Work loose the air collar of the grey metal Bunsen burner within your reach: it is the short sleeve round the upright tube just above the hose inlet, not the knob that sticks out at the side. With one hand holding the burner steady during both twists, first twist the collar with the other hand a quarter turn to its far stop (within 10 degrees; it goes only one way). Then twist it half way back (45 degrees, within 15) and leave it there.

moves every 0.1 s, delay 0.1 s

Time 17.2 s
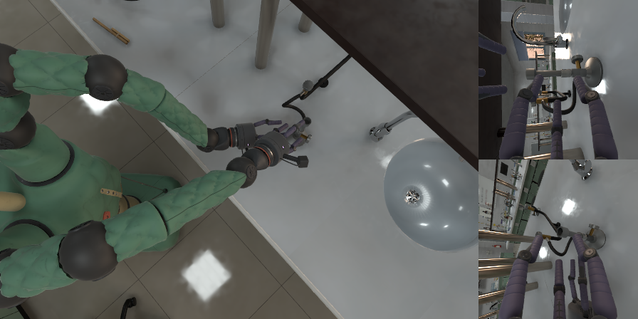C578 R543695313565547559541544420056e435627235 L535721320598514515495586449057e425642327

R469480474e486465476 L462482493
R477485481 L472486495
L484492497
hold
R498500500
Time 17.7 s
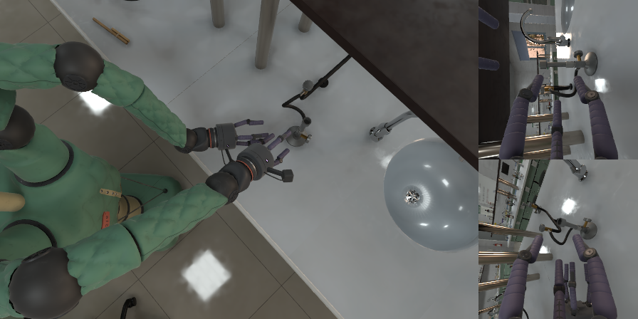C578 R532688303565547560541544420056e430613226 L521715318598514515495586449057e417633328

hold
hold
hold
hold
hold
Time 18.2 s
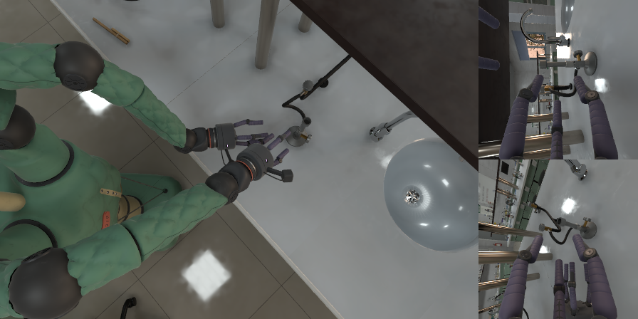C578 R532688304565547560541544420056e430613226 L521715318598514515495586449057e417633328

hold
hold
hold
hold
hold
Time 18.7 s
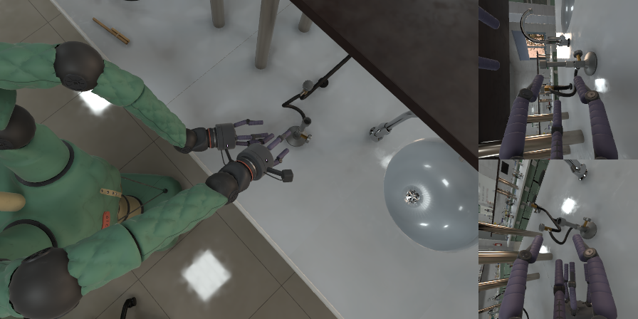C578 R532688304565547560541544420056e430613226 L521715318598514515495586449057e417633328

hold
